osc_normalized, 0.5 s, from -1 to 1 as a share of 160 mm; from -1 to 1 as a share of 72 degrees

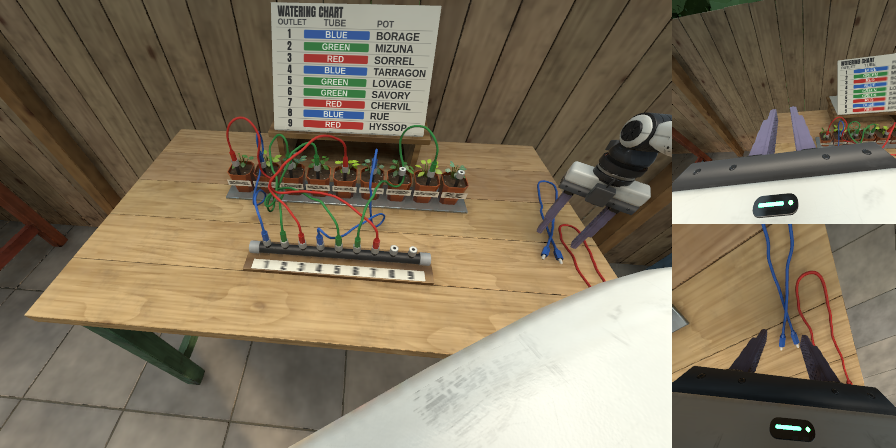R 292 -691 52, -4 8 -100, -90 -43 0, 62. L 700 217 504, 85 -39 -36, -42 -91 0, 24. Base. Head -25 49. Camera 141 -33 572, 59 -28 -76, -43 -90 0

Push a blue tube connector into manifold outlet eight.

[-0.052, 0.143, -0.170, -0.083, -0.041, 0.022, 0.65, 0.000, 0.000, 0.000, 0.000, 0.000, 0.000, 0.62, 0.000, 0.000, 0.000, 0.000, 0.000]
